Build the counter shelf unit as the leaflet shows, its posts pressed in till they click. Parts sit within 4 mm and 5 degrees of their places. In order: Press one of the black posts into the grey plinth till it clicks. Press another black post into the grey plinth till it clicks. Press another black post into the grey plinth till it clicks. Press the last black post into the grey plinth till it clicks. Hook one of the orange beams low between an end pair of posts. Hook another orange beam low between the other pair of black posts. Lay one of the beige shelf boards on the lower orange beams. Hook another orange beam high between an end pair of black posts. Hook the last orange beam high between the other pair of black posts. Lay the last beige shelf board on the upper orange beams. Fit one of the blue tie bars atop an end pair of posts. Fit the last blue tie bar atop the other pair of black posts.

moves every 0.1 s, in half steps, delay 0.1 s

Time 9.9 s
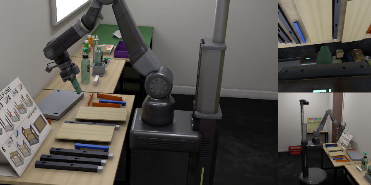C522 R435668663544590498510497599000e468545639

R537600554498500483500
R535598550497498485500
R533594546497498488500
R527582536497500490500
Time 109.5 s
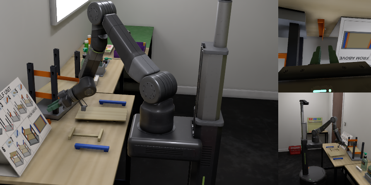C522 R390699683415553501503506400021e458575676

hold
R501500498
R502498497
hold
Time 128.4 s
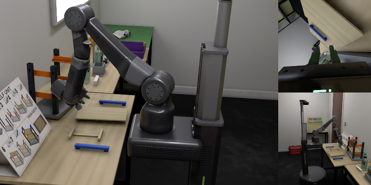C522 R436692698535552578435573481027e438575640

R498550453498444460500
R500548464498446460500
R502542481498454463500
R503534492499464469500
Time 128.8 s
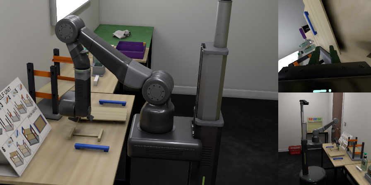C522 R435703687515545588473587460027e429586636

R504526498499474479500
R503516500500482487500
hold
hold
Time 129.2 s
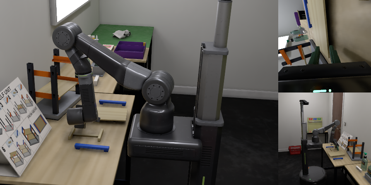C522 R435709686504544590498590456027e427593639

R501498498500500500500
hold
R502500501
R506506512
R509512525
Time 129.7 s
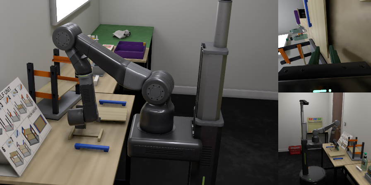C522 R435709686503544590499590456027e426593640

R511516531499500502500
R511516531
R511512529
R510510523
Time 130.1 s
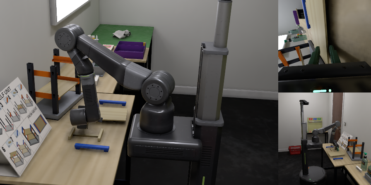C522 R437712691503544590498590456027e428597648

hold
R503502502
hold
R501498498500500500474
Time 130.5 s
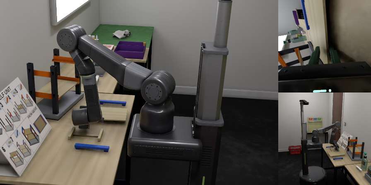C522 R438714695503544590498590456027e429598653

R501498498
hold
hold
hold
hold
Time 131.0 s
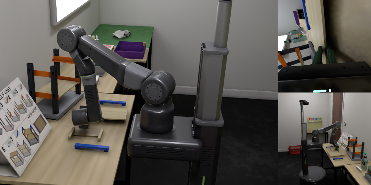C522 R438713695503543590498590457013e428598653

R503490500
R503464500
R503440500
R501426498
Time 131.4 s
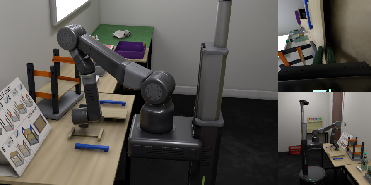C522 R438710696503542591498591458010e429595652

R502424497
R502428497
R503446500
R501474498
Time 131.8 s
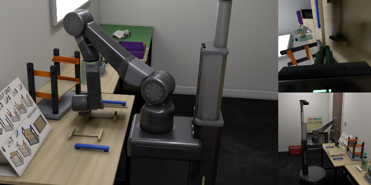C522 R438696695503544590498590456006e438578648

hold
R500498500503500500500
hold
hold
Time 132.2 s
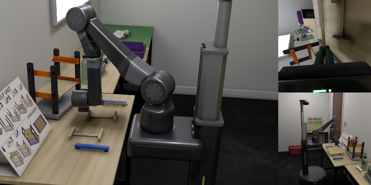C522 R438691695503545589498589455005e440575647

R506486502502512504500
R509476505503526510500
R512466504503540520500
R518460503502552524500
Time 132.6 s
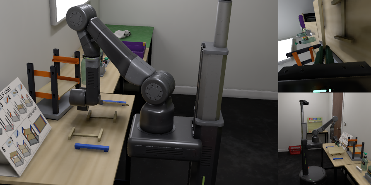C522 R439689696510544589491590457005e441573645

R521456499499560527500
R519458495498564529500
R519462492498564529500
R517466491495564529500
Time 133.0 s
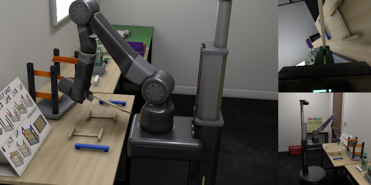C522 R443681696537550578456584467005e445565638

R516466489494564528500
R513468487489562527500
R508470483488562526500
R503470482486562527500
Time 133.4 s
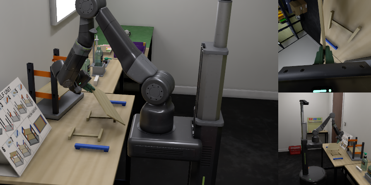C522 R445674694556564552429570491005e452559639

R498470483486562527500
R495472484486562527500
R489472484484562528500
R487472485481562528500
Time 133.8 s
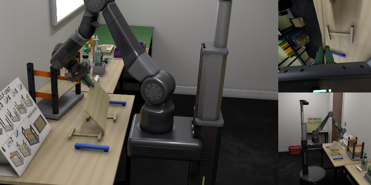C522 R445668690557580517418553521005e460553643

R481470488481562528500
R477470490479562527500
R473468492479560527500
R471466495479560527500
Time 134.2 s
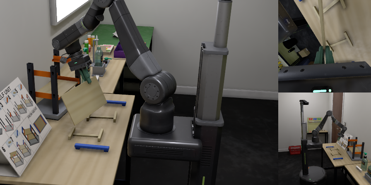C522 R440663688538591481425542551005e469550649

R470464497478560526500
R466462499475560526500
R462462503473560525500
R462458506473560525500
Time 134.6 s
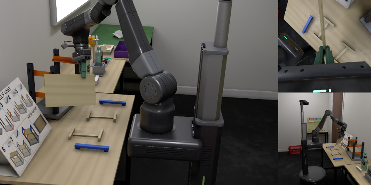C522 R433655687505590456446539574005e477547654

R461456511472560526500
R459456514470560525500
R458458518469560524500
R457458523469560524500
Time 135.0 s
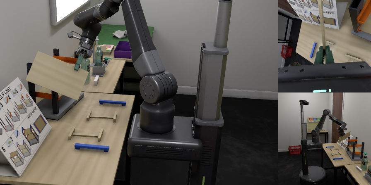C522 R424646690466576445474548583005e484546658

R458456528467558523500
R460458532467558523500
R462462536466558522500
R462466539464558520500
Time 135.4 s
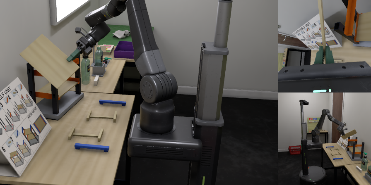C522 R414637696432555452500566576005e490545660

R465470546464558520500
R468476548464558520500
R471484551463556519500
R472492549462556516500
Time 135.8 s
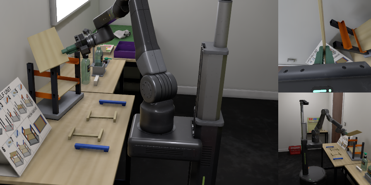C522 R406631706409533476517584551005e493545662

R475504549462556513500
R480512543463552512500
R487520533465544509500
R492522524471536505500
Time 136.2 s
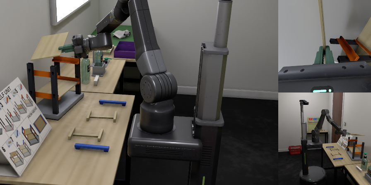C522 R400630717402520508521596517005e492545663

R495520514480526503500
R499514504489516501500
R502506501494508501500
hold
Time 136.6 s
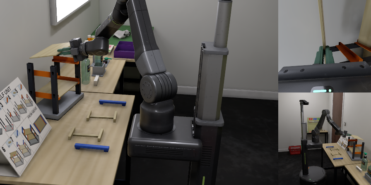C522 R398634721405521524521598497005e490546664

R502498497502500501500
hold
hold
hold
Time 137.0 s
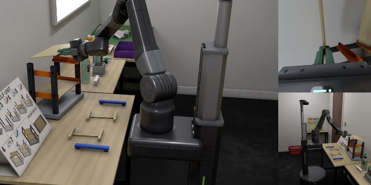C522 R398635721406521526520598495005e490546664

hold
R500496497
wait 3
R502510497500500503500
R501522496498500503500
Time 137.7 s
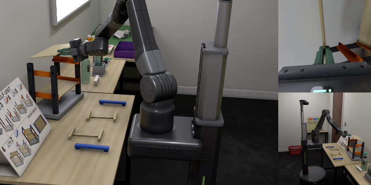C522 R398635721406521525520598495005e490546664

R504532495495500504500
R504534495490502503500
R504530495492502504500
R501524493
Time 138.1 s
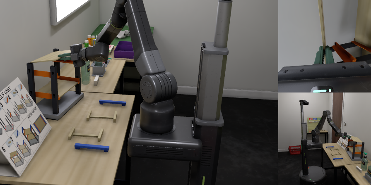C522 R399643721405521525518598489005e488550668

R502522494
R501518496
R503512502
R504508508
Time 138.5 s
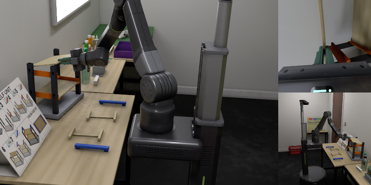C522 R399647720405520525518598488005e486553672

R504510505504500498500
R503514500507500498500
R502520497508498499500
R502524494508498499500
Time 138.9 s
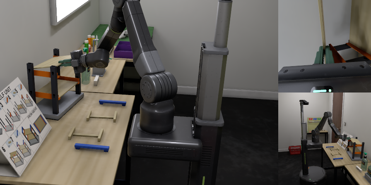C522 R399650721405521525519598490005e485555674

R499520494
R496516495
R495508496502500501500
R496502499
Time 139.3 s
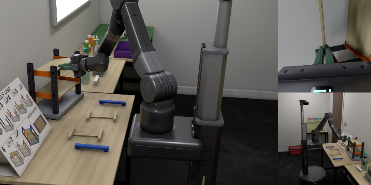C522 R398655721405521525520598494005e483558677

hold
hold
hold
R501500498500500500525
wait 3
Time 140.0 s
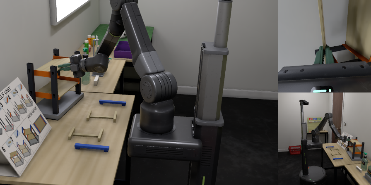C522 R398656721405520525520598494005e482558677

hold
hold
R500496497
hold
R498504499
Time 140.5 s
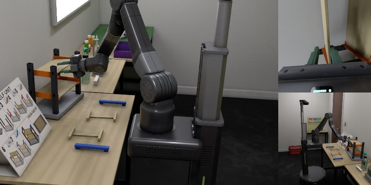C522 R398656721405521525520598494031e482559677

R501516498
R501524498
R501526498
R512520494
